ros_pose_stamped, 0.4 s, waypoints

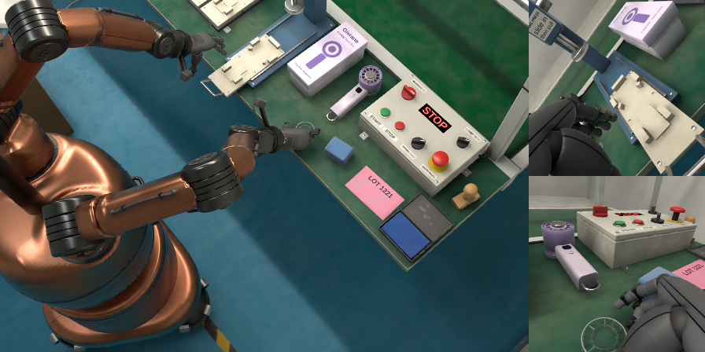R 605 -221 25, 56 36 -74, 56 -83 2, 40, tips 13 3 105, 13 75 106, 5 37 63, -8 34 55. L 518 45 110, 0 0 -100, -100 0 0, 81, tips 13 10 103, 18 -89 104, 3 -89 105, -11 -90 102. Camera 112 -803 1513, 21 34 -92, 77 -64 -6
right_pose: {position: {x: 0.6048, y: -0.2211, z: 0.0252}, orientation: {x: -0.892, y: -0.276, z: -0.345, w: 0.097}}
right_gripper: {position: 0.0402}
right_thumb: {thumb_x: 0.0129, thumb_y: 0.0031, thumb_z: 0.1046}
right_index: {index_x: 0.0127, index_y: 0.0753, index_z: 0.1058}
right_middle: {middle_x: 0.0052, middle_y: 0.0366, middle_z: 0.0629}
right_ring: {ring_x: -0.0083, ring_y: 0.0339, ring_z: 0.0552}
left_pose: {position: {x: 0.5182, y: 0.0449, z: 0.1095}, orientation: {x: 0.707, y: -0.707, z: 0.000, w: 0.000}}
left_gripper: {position: 0.0806}
left_thumb: {thumb_x: 0.0126, thumb_y: 0.0103, thumb_z: 0.1033}
left_index: {index_x: 0.0178, index_y: -0.0890, index_z: 0.1043}
left_middle: {middle_x: 0.0034, middle_y: -0.0895, middle_z: 0.1053}
left_ring: {ring_x: -0.0106, ring_y: -0.0901, ring_z: 0.1021}

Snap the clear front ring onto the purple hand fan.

right_pose: {position: {x: 0.6060, y: -0.2215, z: 0.0176}, orientation: {x: -0.892, y: -0.276, z: -0.345, w: 0.097}}
right_gripper: {position: 0.0396}
right_thumb: {thumb_x: 0.0129, thumb_y: 0.0037, thumb_z: 0.1048}
right_index: {index_x: 0.0126, index_y: 0.0755, index_z: 0.1058}
right_middle: {middle_x: 0.0052, middle_y: 0.0366, middle_z: 0.0630}
right_ring: {ring_x: -0.0084, ring_y: 0.0339, ring_z: 0.0551}
